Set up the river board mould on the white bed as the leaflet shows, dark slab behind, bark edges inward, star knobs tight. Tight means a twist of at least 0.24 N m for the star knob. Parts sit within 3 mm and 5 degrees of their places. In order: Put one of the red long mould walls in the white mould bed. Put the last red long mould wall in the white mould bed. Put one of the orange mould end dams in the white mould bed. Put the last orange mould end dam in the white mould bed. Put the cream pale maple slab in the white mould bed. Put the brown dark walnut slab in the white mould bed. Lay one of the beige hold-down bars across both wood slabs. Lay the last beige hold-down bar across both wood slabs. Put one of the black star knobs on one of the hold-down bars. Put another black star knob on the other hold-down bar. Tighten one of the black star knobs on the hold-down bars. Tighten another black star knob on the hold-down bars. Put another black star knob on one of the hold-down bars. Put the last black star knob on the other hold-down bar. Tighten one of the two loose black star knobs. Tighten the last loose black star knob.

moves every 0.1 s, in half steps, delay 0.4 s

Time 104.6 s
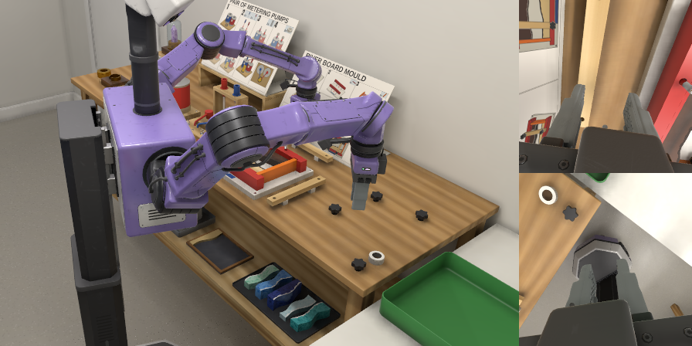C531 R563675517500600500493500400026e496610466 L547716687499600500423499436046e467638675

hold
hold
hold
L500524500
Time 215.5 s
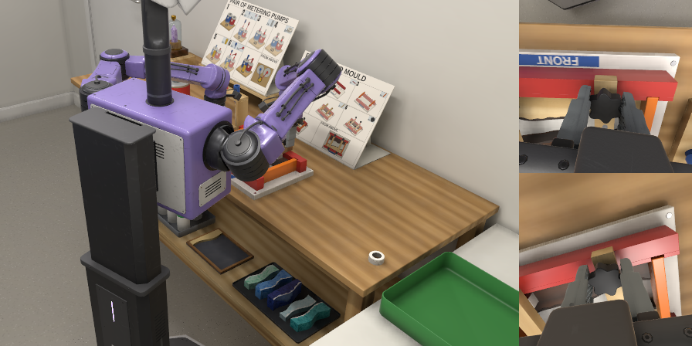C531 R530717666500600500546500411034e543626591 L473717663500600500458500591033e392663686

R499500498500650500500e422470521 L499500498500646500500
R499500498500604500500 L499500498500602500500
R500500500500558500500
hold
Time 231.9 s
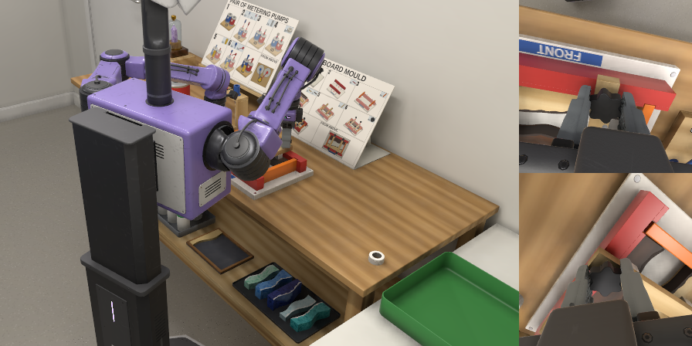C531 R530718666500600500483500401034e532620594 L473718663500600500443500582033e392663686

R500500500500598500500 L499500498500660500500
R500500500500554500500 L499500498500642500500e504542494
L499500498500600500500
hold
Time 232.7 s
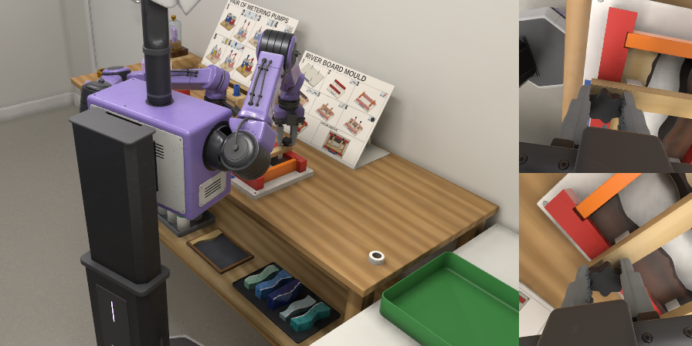C531 R530718666500600500403500476034e516616598 L473718663500600500580500560033e393676685

R500500500500500500510 L500500500500500500510
hold
hold
hold
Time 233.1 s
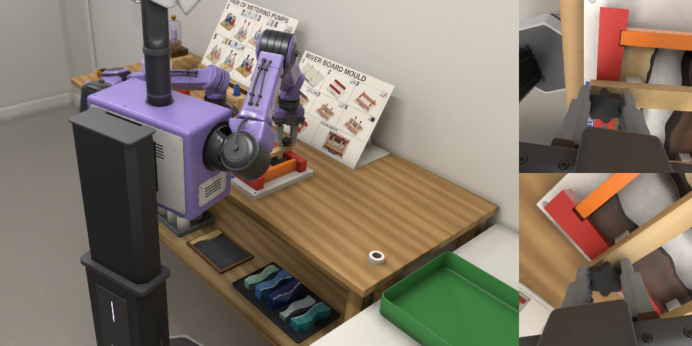C531 R530718666500600500403500477034e516616598 L473718663500600500583500555033e393677684

R499500498500482500500 L500500500500482500500
R499500498500440500500 L500500500500440500500
R499500498500396500500 L500500500500396500500e493472505
R500500500500364500500 L500500500500364500500
R500500500500350500500 L500500500500348500500e493462505
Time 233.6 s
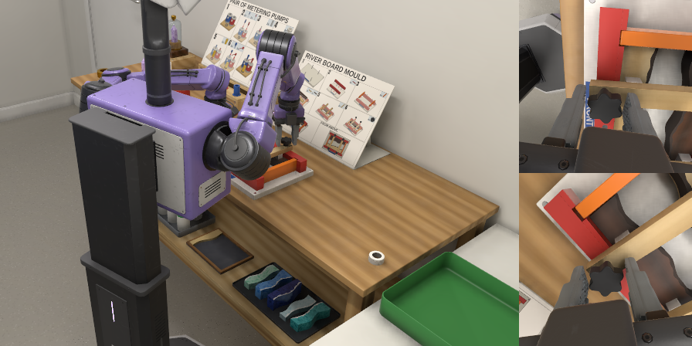C531 R530718666500600500403500477044e516616598 L473718663500600500583500555043e393677684

R501500502500344500500 L500500500500344500500
R500500500500342500500e568522481 L500498500500342500500e497460503
R500498500500340500500 L500498500500340500500
R500500500500342500500 L500498500500340500500e501458502
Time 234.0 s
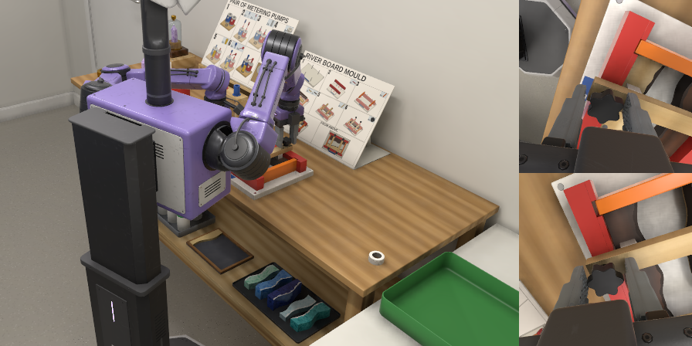C531 R530718666500600500420500440044e520616597 L473718663500600500554500584043e392674685

R503498501500342500500 L500500500501340502500
R502500499500342500500e563538484 L500500500501342502500e500460500
R500500500500342500500 L500500500500342500500
R500500500500342500500 L500500500500340500500e504462498
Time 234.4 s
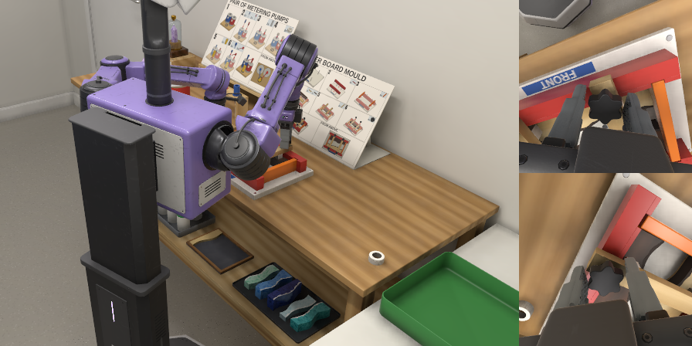C531 R530718666500600500490500400044e530619595 L473718663500600500475500597043e392667686

R500500500500342500500e551544487 L500500500500340500500
R500500500500340500500 L498500501500340500500
R502500499500340500500 L498500501500340500500e500460496
R503500501500340500500 L500498500500340500500
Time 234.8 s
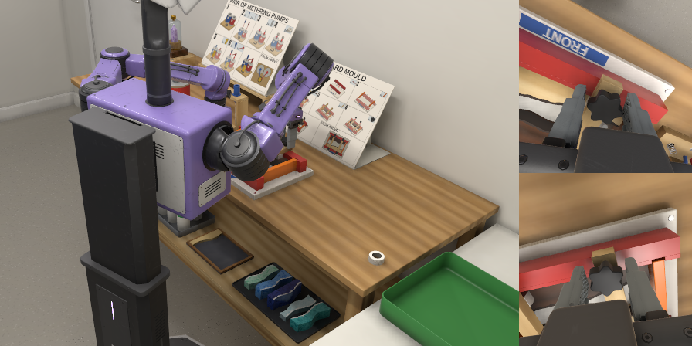C531 R530718666500600500567500426044e539624592 L473718663500600500411500546043e392661686

R500500500500342500500e537550490 L499498498500342500500e506458493
R500500500500342500500 L500498500500342500500
R500500500500342500500 L500500500498342501500e508460492
R500500500500342500500 L500500500498340501500
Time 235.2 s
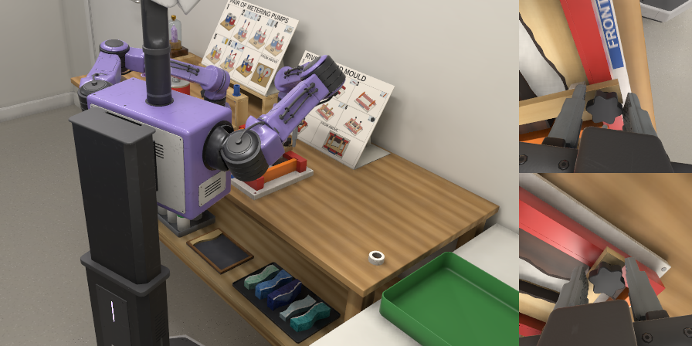C531 R530718666500600500600500501044e546631590 L473718663500600500406500465043e392655685

R501500502500342500500e525548493 L500500500500340500500e506456489
R500500500500340500500 L500498500500340500500
R500500500500340500500e521550493 L500498500500340500500e508456488
R502500499500340500500 L500498500500342500500
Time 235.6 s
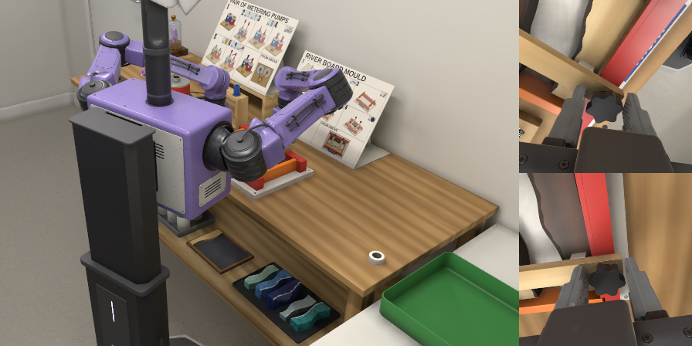C531 R530718666500600500566500575044e552638589 L473718663500600500463500407043e393648684

R500500500500342500500e515546495 L500500500500342500500e511454484
R502500499500342500500 L498500501500342500500
R500500500500342500500e511546495 L498500501500340500500e513452479
R500500500500340500500 L500500500500340500500
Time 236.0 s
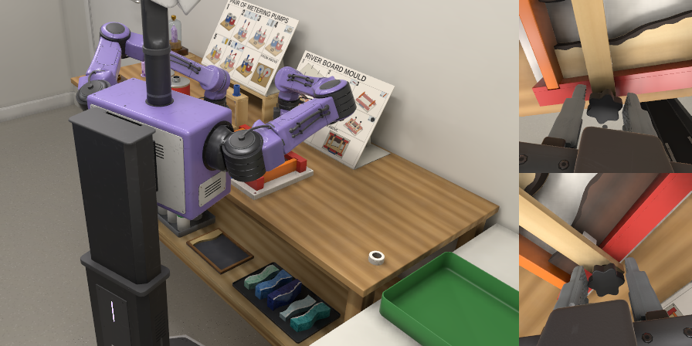C531 R530718666500600500489500599044e555645588 L473718663500600500545500411043e394641683

R500500500500340500500 L500500500500340500500e517448473
R500500500500358500500 L500498500500358500500
R500500500500402500500 L500498500500400500500
R500500500500446500500
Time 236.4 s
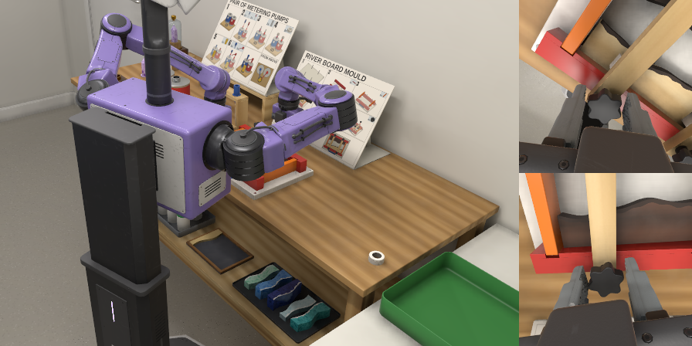C531 R530718666500600500419500558044e557652588 L473718663500600500596500473043e396633680

hold
hold
hold
hold
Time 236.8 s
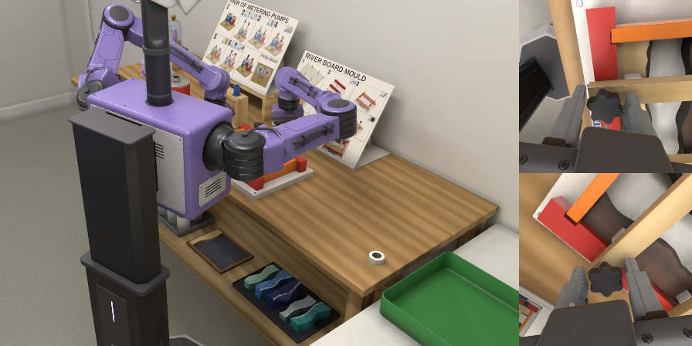C531 R530718666500600500401500486044e558657587 L473718663500600500588500547043e399625676

R500500500500500500460 L500500500500500500460
R500498500500500500460 L500500500500500500460
R500498500500500500490 L500500500500500500460
R500498500500500500490 L498500501500500500490
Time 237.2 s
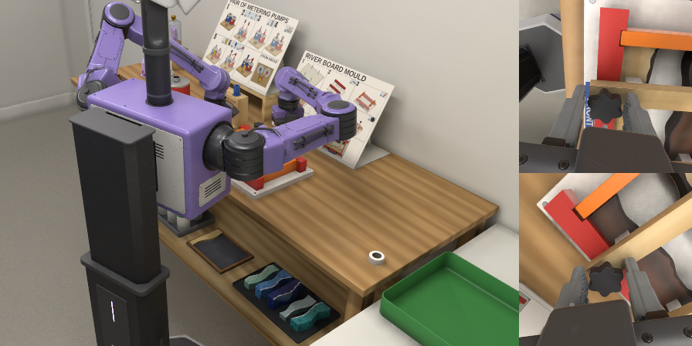C531 R530718666500600500403500477044e558658587 L473718663500600500583500555043e399624675

R500500500500518500490e502502499 L500500500500518500490e494512507
R500500500500560500500 L500500500500560500490
R500500500500604500500 L500500500500606500500e482544525
R500500500500636500500e496466500 L500500500500636500500
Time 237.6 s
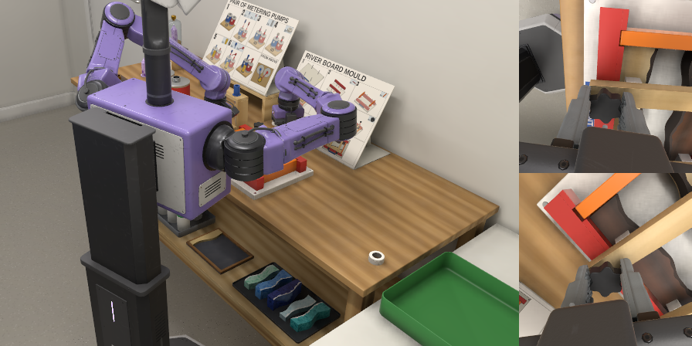C531 R530718666500600500403500477034e558658587 L473718663500600500583500555033e399624675

R500500500500652500500 L500500500500652500500
R500500500500658500500e494462501 L500500500500656500500e482554525
R500500500500660500500 L500500500500658500500
R500500500500658500500 L500500500500658500500e487556521
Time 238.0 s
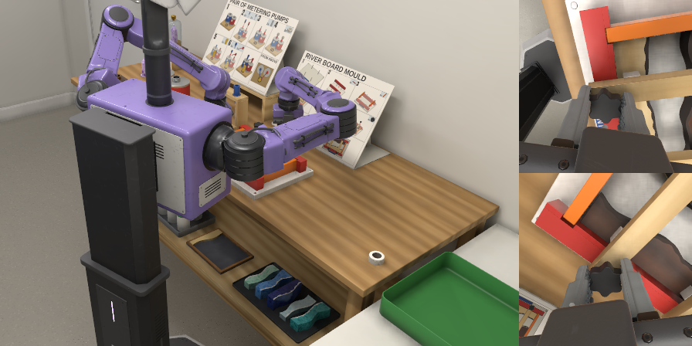C531 R530718666500600500400500508034e558656587 L473718663500600500596500526033e398627677

R500500500500658500500 L500500500500660500500
R500500500500658500500e486458502 L500500500500660500500e489552516
R500500500500660500500 L500500500498660501500
R500500500500660500500e482458503 L500500500498658501500e492550512
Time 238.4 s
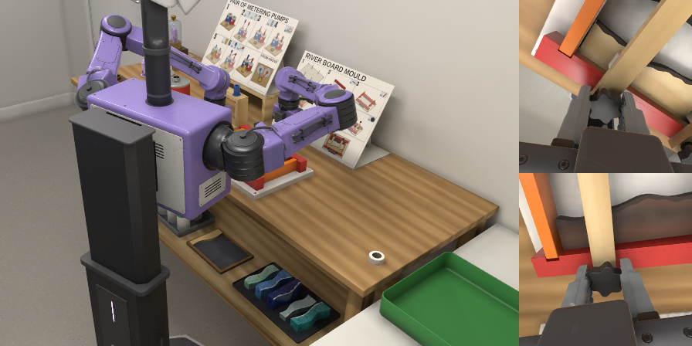C531 R530718666500600500438500579034e557650588 L473718663500600500585500448033e395635681

R500500500500660500500 L502500499500658500500
R498500501500660500500e476456506 L501500497500658500500e496548511
R498500501500660500500 L501500497500660500500
R500500500499660498500e469454509 L501500497500660500500e496546506
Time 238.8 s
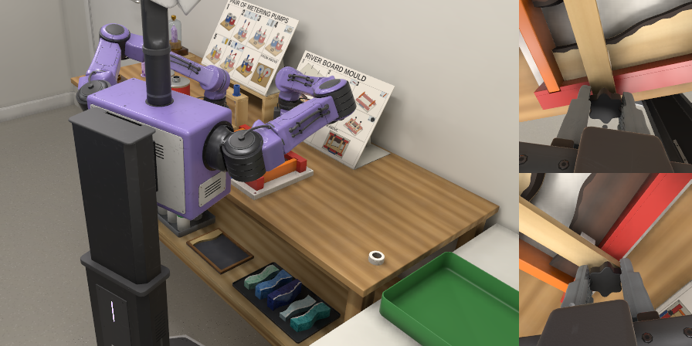C531 R530718666500600500516500599034e555644588 L473718663500600500518500402033e394643683

R500500500499660498500 L501500497500660500500
R500500500499660498500 L501500497500660500500e498544505
R500500500500658500500 L501500497500660500500
R500500500500658500500e455458513 L501500497500660500500e499544503
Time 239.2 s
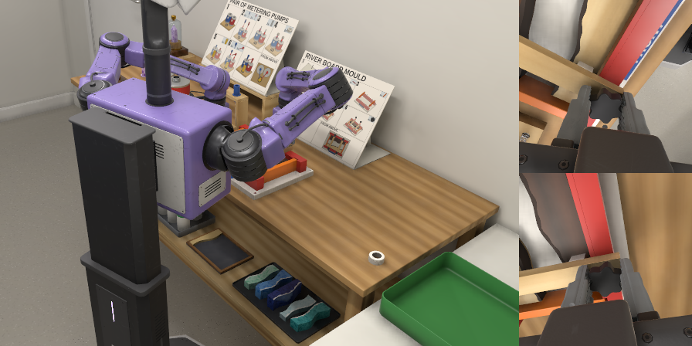C531 R530718666499600500584500554034e551637589 L473718663500600500439500420033e392650685

R500500500500660500500 L499500498500660500500
R500500500500660500500e450462515 L499500498500660500500e501546502
R500500500500660500500 L499500498500660500500
R500500500500660500500 L499500498500660500500e502544499
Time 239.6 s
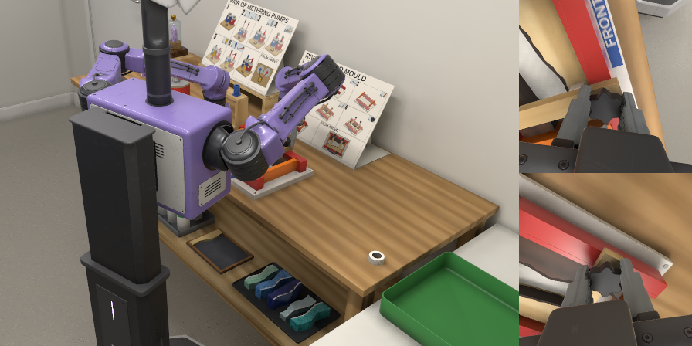C531 R530718666500600500596500473034e545629590 L473718664500600500400500492033e392656686

R500500500500658500500 L499500498500660500500
R500500500500658500500e438474518 L499500498500658500500e503544497
R500500500499658498500 L499500498500658500500
R500500500497660499500 L499500498500658500500e505544496
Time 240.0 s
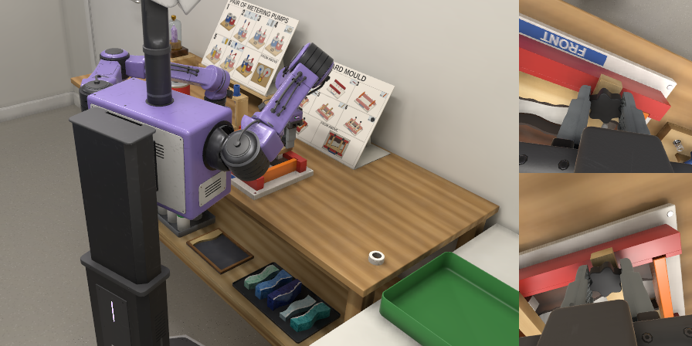C531 R530718666500600500544501410034e538623592 L473718664500600500427500569033e392663686

R500500500497660499500 L499500498500660500500
R500500500498660501500e438488518 L499500498500660500500e504548494
R500500500500642500500 L499500498500642500500
R500500500500598500500 L499500498500600500500
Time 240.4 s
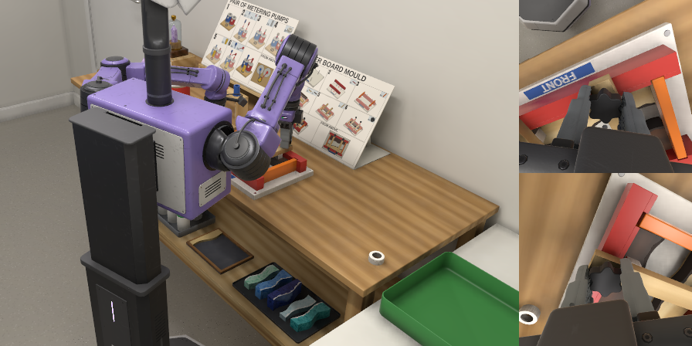C531 R530718666500600501463500407034e528618595 L473718663500600500502500600033e392669686

R500500500500554500500
hold
hold
hold
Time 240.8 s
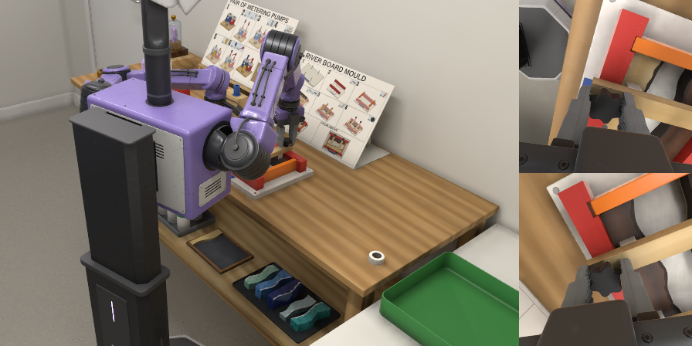C531 R530718666500600500408500462034e518616598 L473718663500600500573500568033e392675685

hold
R500500500500500500510 L500500500500500500510
hold
hold
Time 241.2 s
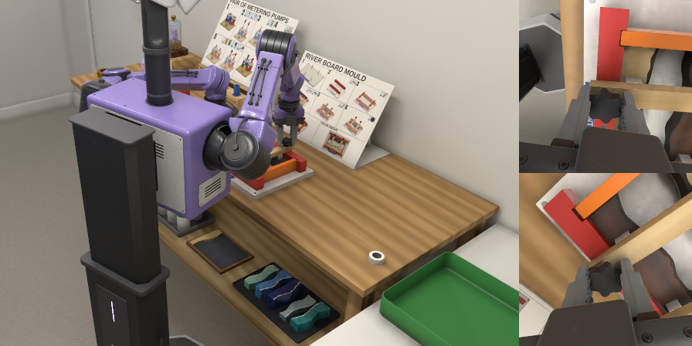C531 R530718666500600500403500477034e516616598 L473718663500600500583500556033e393677684

L500500500
R499500498500484500500 L500500500500484500500
R499500498500444500500 L500500500500444500500e499488503
R499500498500402500500 L500500500500402500500
R500500500500372500500e555510487 L500500500500372500500e496468506
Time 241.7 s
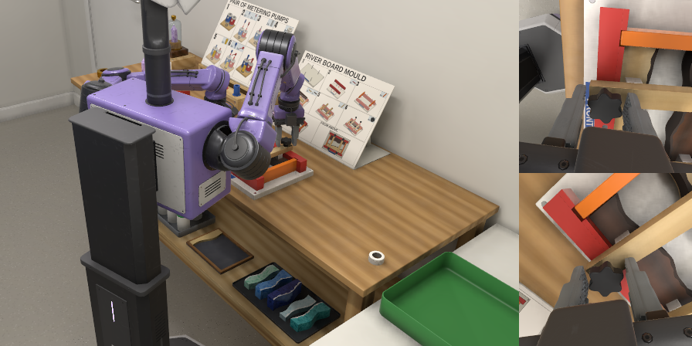C531 R530718666500600500403500477044e516616598 L473718663500600500583500555043e393677684

R500498500500358500500 L500500500500358500500
R501498502500354500500 L500500500500354500500e495464504
R500500500500352500500e563520484 L500500500500352500500
R500500500500352500500 L498500501500350500500
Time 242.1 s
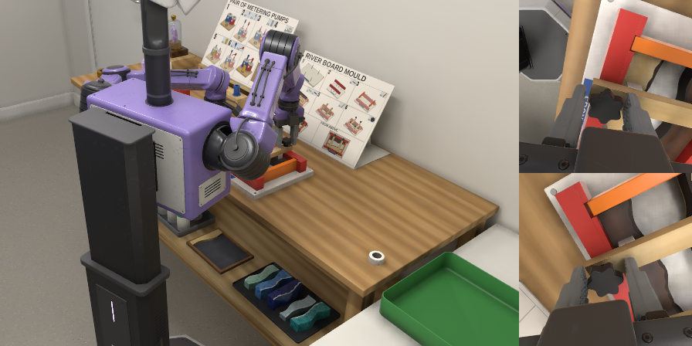C531 R530718666500600500414500449044e518616598 L473718663500600500564500577043e393676685

R500500500500352500500e563528484 L500498500500350500500e499460503
R502498499500352500500 L500498500500350500500
R503498501500352500500 L499498498500352500500e498462501
R502500499500352500500 L499500498500352500500
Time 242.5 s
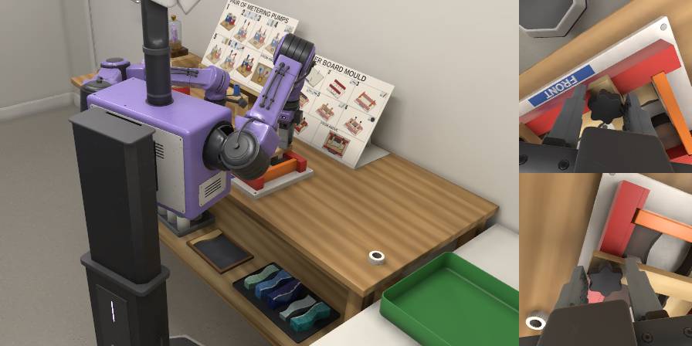C531 R530718666500600500473500404044e527618595 L473718663500600500492500600043e392670685

R501500502500350500500e553540486 L499500498500350500500e502464499
R500500500500350500500 L500500500500350500500
R500500500500350500500 L500500500500350500500e506466498
R500500500500352500500 L500500500500352500500
